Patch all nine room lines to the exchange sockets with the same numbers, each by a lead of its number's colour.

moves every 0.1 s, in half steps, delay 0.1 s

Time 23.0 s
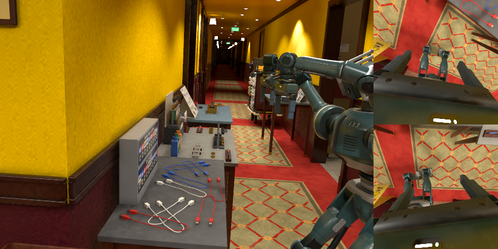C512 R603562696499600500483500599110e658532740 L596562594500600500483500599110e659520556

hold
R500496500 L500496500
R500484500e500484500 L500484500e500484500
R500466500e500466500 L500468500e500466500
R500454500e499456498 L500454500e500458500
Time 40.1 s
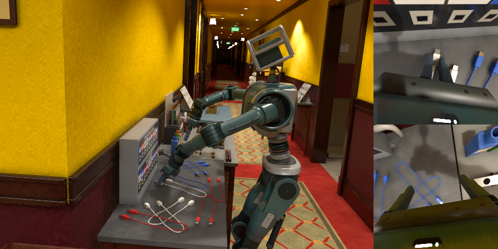C512 R500627754466594504510500600110e570563805 L470662659449583523540499591015e525582586

L509464495
L514448492500496500500
L520440490500488500500
L531434483501474502500
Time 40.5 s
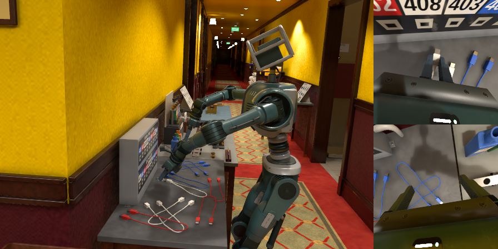C512 R500627754466594504510500600110e570563805 L471655658449583522539499592015e526578582

L533436478501462502500e504480484
L502462483501464502500e493490506
L468492490501472502500e487504522
L458512497500484500500e486504525
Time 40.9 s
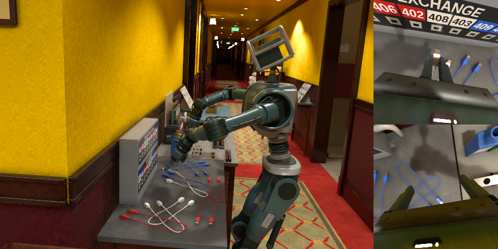C512 R500627754466594504510500600110e570564805 L476643654444582510517499599015e527575580

L463516502e490502517
L480510501e496506509
hold
L500500500
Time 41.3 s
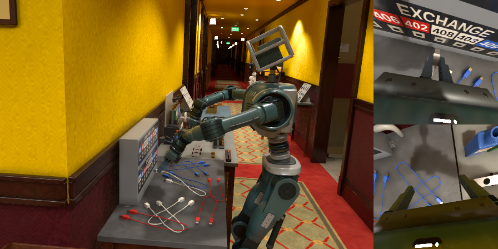C512 R500627754466594504510500600110e570564805 L468645654443582506510499600015e525576584

hold
L498500501
L488498501
L480498503
L480498503
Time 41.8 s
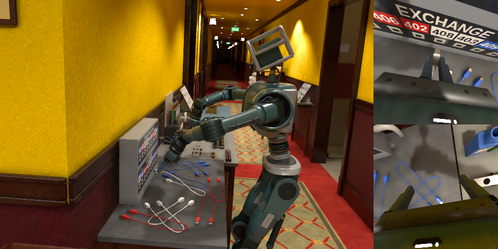C512 R500627754466594504510500600110e570564805 L467645654443582506510499600015e524576584

L482500503
L484502502
L484504500
L482502501
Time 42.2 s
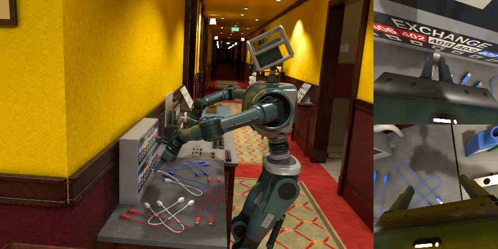C512 R500627754466594504510500600110e570564805 L463645655443582506510499600015e523576586

L480500501
L469500502
L466498503
L467500501
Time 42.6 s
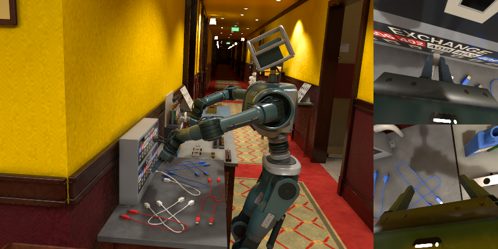C512 R500626754466594504510500600110e570564805 L461646655444583506510499600015e523576588

L475500501
hold
hold
hold
L488498501e499492498
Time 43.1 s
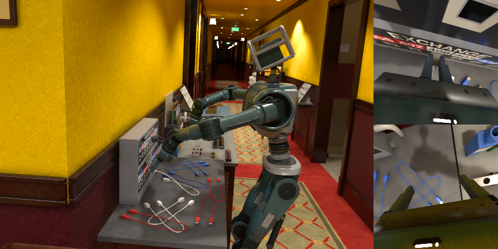C512 R500626754466594504510500600110e570564805 L460646655445583506510500599015e522576588

L500498500
L502498499
L502498499501500504500
hold
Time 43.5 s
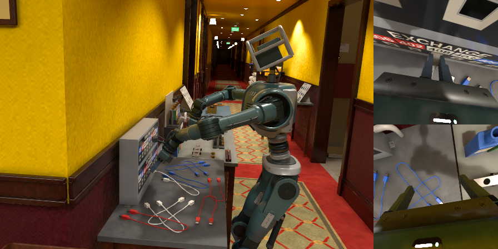C512 R500627754466594504510500600110e570564805 L460646655444582506510499599015e522576588

hold
L502498499500500500514
hold
hold
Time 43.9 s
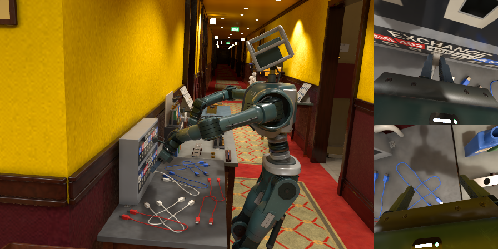C512 R500627754466594504510500600110e570564805 L460646655443582507510499599021e522576588

L500500500
L502494501
L516470500
L533444499
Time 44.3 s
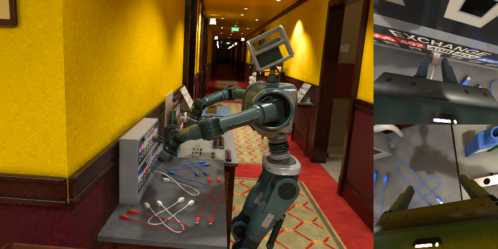C512 R500627754466594504510500600110e570564805 L461644655443582506510499599029e523574586

L552432515500508500500
L562436537498518501500
L558470569498530501500e489480513
L549508596500542500500
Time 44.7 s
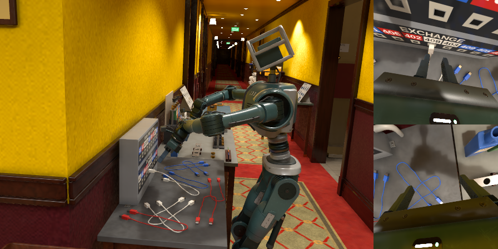C512 R500627754466594504510500600110e570564805 L471631659443582510517500599029e524570583

L541544597500550500500
L534568580500552500500
L522576548500544500500
L509568518500532500500e502524508
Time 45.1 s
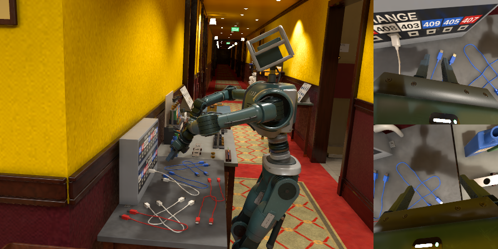C512 R500627754466594504510500600110e570564805 L481641680451582531554500584029e521575592

L503540503502518499500e502508499
L500512500e501502498
hold
hold
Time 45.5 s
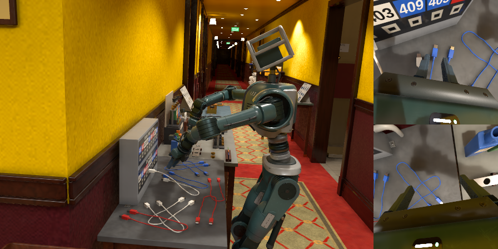C512 R500627754466594504510500600110e570564805 L482648681455581537563500578029e521577592

L493516504499498498500
L486532508498496499500
L483542513498496499500
L483542513500496500500
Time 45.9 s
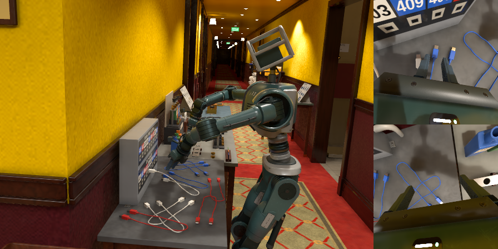C512 R500627754466594504510500600110e570564805 L480652682455582535562500579029e521579594

L484536511
L488532510500498500500
L491524507
L495516504
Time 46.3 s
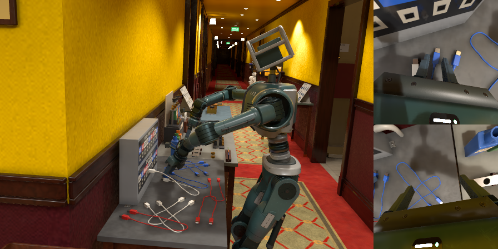C512 R500627754466594504510500600110e570564805 L477660685455582534560500580029e520584599

L498508501
hold
hold
L500500500500500500471
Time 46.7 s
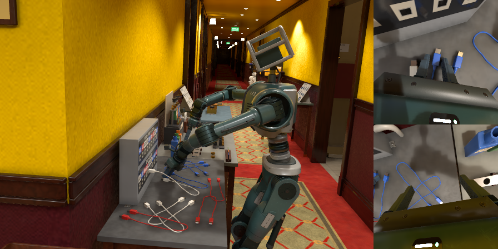C512 R500627754466594504510500600110e570564805 L476662685455582534560500580029e521585600

hold
hold
hold
hold
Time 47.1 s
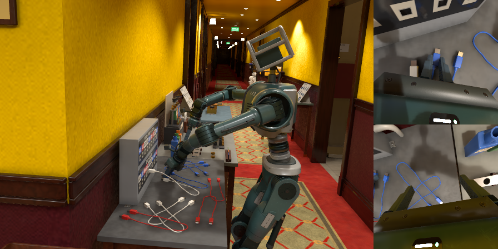C512 R500627754466594504510500600110e570564805 L476662685455582534560500580015e521585600

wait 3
L504482499
L507462496e494472487
L508444492
L508428492
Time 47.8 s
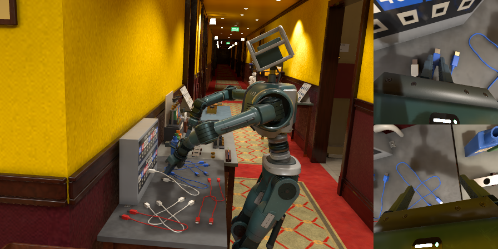C512 R500627754466594504510500600110e570564805 L477657684455582534560500580015e520583599

L507414488500498500500
L504408476500494500500e501446466
L501432442500486500500e513454449
L497464407500480500500e530474427
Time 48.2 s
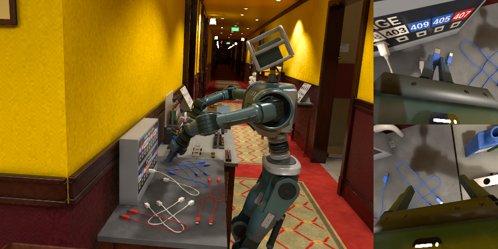C512 R500627754466594504510500600110e570564805 L479638680453582533557500582015e520572592

L499488390500476500500e541490422
L498500387500474500500e547494423
L500510386500472500500e551496428
L500510386500472500500
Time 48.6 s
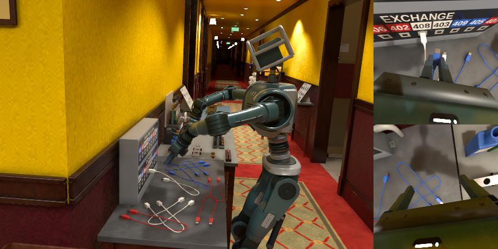C512 R500627754466594504510500600110e570564805 L478636655448582524541500591015e528569576

L498510388500474500500
L495512391501476502500
L490516397501476502500
L481518408498478501500e534494472
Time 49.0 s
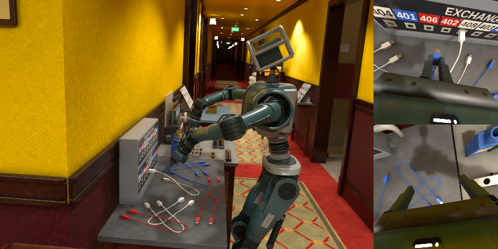C512 R500627754466594504510500600110e570564805 L477639628443581512520499598015e543569560

L466524429498482501500
L454526455500488500500
L454524477500494500500
L463518496
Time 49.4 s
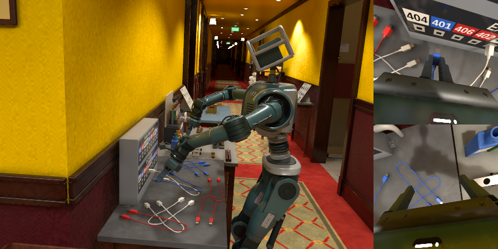C512 R500627754466594504510500600110e570564805 L468644617442581506510500599015e543569560

L480510501
hold
hold
hold
hold
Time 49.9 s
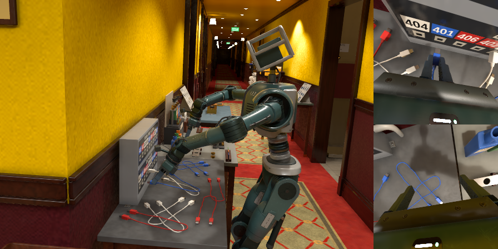C512 R500627754466594504510500600110e570564805 L465645617442581506510500599015e542570561

L488498503
L476498504
L476498504
L482500503
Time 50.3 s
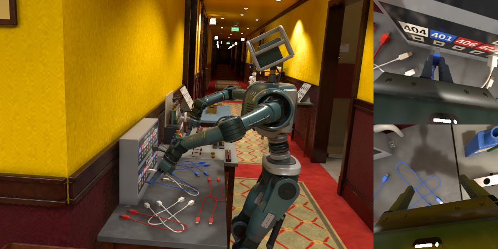C512 R500627754466594504510500600110e570564805 L462645618442581506510500599015e540570562

L485502500
L485504500
L482502501
L478500502
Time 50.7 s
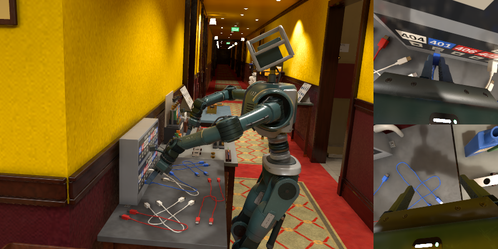C512 R500627754466594504510500600110e570564805 L458646618442581506510500599015e538571565

L471500502
L468500503e482496517
L469500502
hold
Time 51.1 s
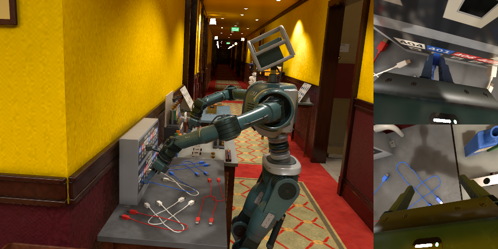C512 R500626754465594504510500600110e570563805 L456646618444582506510500599015e536570567

hold
L490500501
L502498499
L504498499
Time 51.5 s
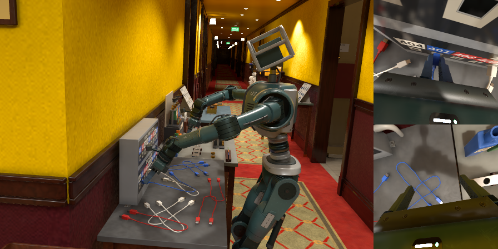C512 R500627754466594504510500600110e570564805 L456646618443582506510500599015e537570566

hold
hold
hold
L502498499500500500514
hold
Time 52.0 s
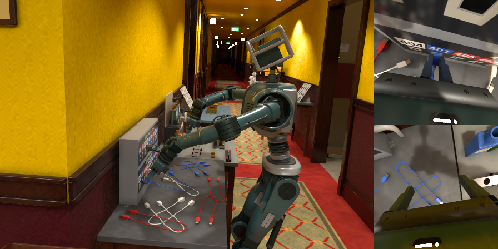C512 R500627754466594504510500600110e570564805 L456646618442581506510500599015e537570566

hold
hold
L502496501
L516474500
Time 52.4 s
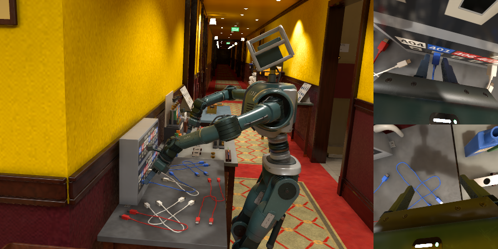C512 R500627754466594504510500600110e570564805 L457645618442581506510500599029e537570566

L529448494
L537440477
L534448459500502500500
L513482434500506500500
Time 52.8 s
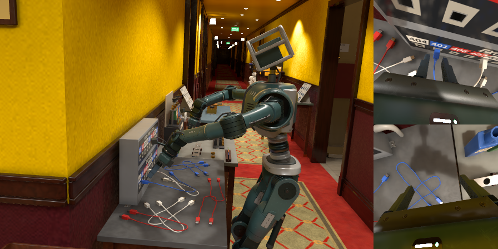C512 R500627754466594504510500600110e570564805 L462636616442581506510500599029e542566560

L491518415499508498500e535492476
L481538410499506498500e523498485
L477542411500506500500e514506492
L477544411500506500500e507506496
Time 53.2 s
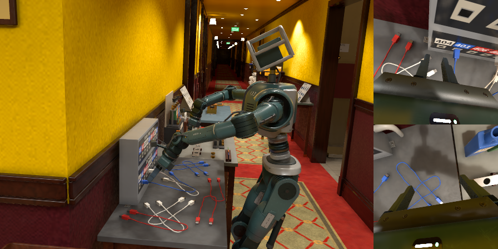C512 R500627754466594504510500600110e570563805 L461638596443582509515500599029e552565554

L476542413500506500500
L478536429500506500500
L485530446499504498500
L492514471
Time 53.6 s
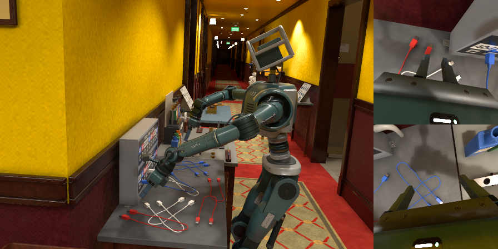C512 R500627754466594504510500600110e570564805 L457646581444582512519499598029e551566554

L497504490
hold
hold
L490516503500510500500
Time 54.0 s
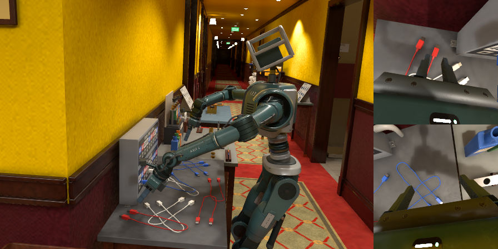C512 R500627754466594504510500600110e570564805 L455648577444582512520500598029e551567554

L481532505500518500500
L478542504500518500500
L478542504499516498500
L482538503498514499500
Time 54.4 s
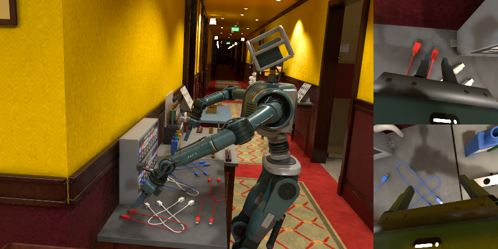C512 R500627754466594504510500600110e570564805 L452654577446582517530499595029e547572558

L487532504498510501500
L490524503500504500500
L494516502
L496510501
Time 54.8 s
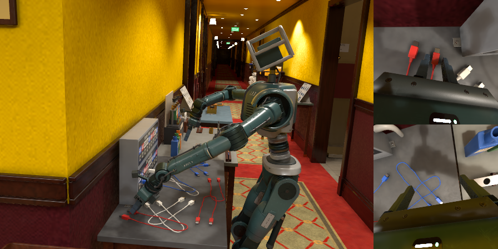C512 R500627754466594504510500600110e570564805 L449662578448583521537499593029e542579563

hold
hold
L500498500500500500471
hold
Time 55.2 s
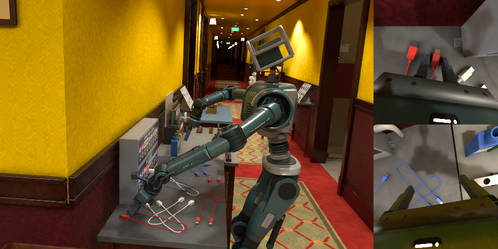C512 R500627754466594504510500600110e570564805 L448663578448583521537499593029e542579563

hold
hold
hold
hold
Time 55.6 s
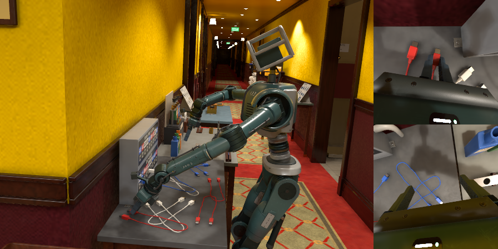C512 R500627754466594504510500600110e570564805 L448663578448583521537499593015e542579563

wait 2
L504482499
L510462497
L517444493e519460472
L524434497500498500500e530450467
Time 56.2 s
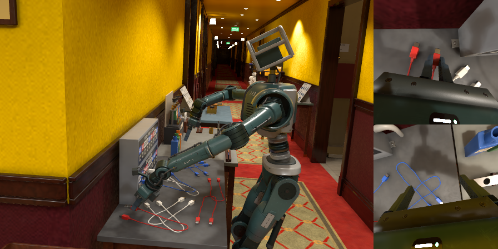C512 R500627754466594504510500600110e570564805 L450655577448583521536500593015e545574559

L540426510500496500500e545450461
L557426526500492500500e555452460
L563434547500490500500
L563444563502490499500
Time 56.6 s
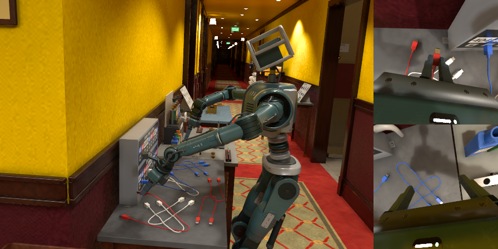C512 R500627754466594504510500600110e570564805 L460641581446582518532500595015e554565552

L560454575502490499500
L556460584501490502500
L550472590501490502500
L545482595502490499500
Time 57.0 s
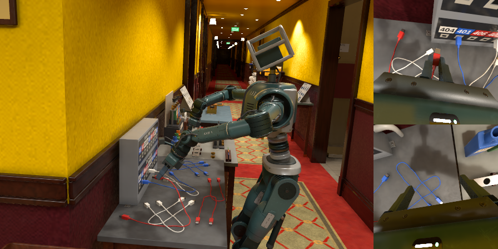C512 R500627754466594504510500600110e570563805 L473631598444582514525501597015e562562548

L536494600502490499500
L526506603500490500500e436508532
L516520603500490500500e420512547
L504532598502490499500e417522558
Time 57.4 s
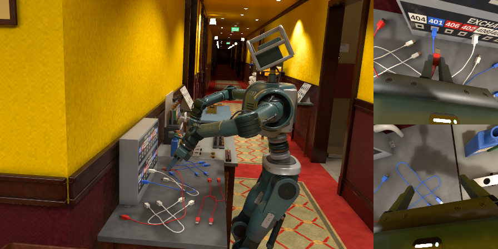C512 R500627754466594504510500600110e570563805 L481630620443582510517500598015e553563553

L488542591502492499500e421532566
L471546576501494502500e429530567
L459546555501496502500
L451540532500496500500
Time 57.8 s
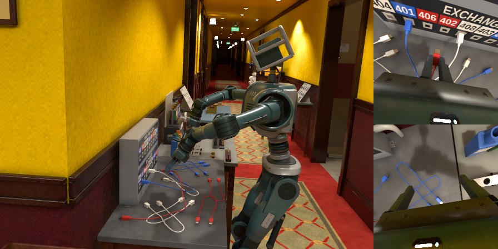C512 R500627754466594504510500600110e570564805 L477640639442581507512500599015e535569567

L452528515
L462520506
L480508501
L494502500
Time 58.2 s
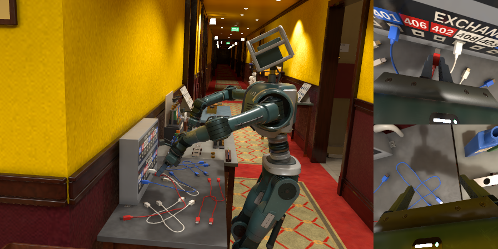C512 R500627754466594504510500600110e570564805 L467646642442582506510500599015e529573575

hold
hold
L490498501
L480498501
L480498501
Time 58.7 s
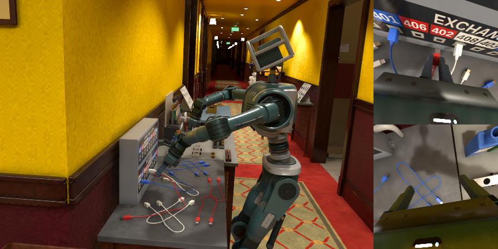C512 R500627754466594504510500600110e570564805 L466646642442582506510500599015e528573576

L484500502
L484502502
L484502500
L482502501
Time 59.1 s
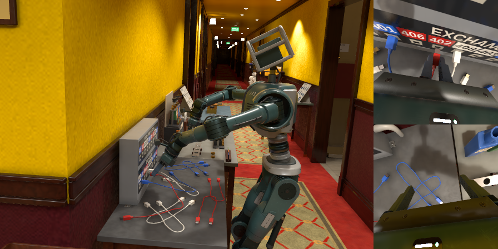C512 R500627754466594504510500600110e570564805 L462646643442582506510500599015e528573578

L480500501e492494510
L474500503e491494513
L469500502e490498515
L472500504
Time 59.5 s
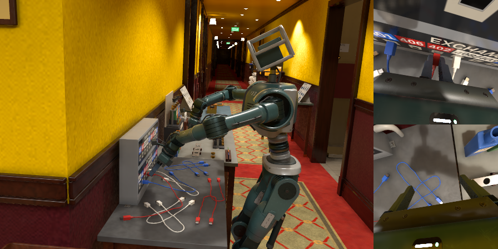C512 R500626754466594504510500600110e570563805 L459646643443582506510500599015e526573580

hold
hold
hold
L490500501
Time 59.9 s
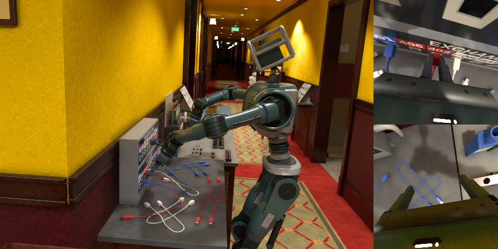C512 R500626754466594504510500600110e570564805 L459646643444583506510500600015e526572580

L502500499
L504500501
hold
hold
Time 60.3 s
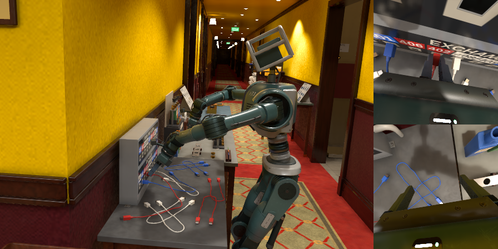C512 R500627754466594504510500600110e570564805 L459646643442581506510500600015e526573579

hold
L502500501500500500514
hold
hold
hold
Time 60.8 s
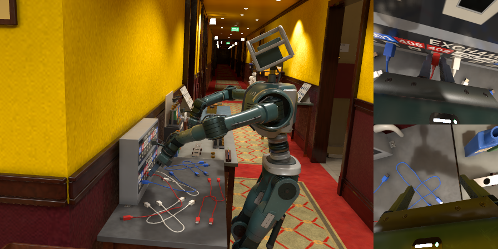C512 R500627754466594504510500600110e570564805 L459646643442581506510500599028e526573579

L503494497
L516472498
L532444495500502500500
L544428488500508500500e525456456
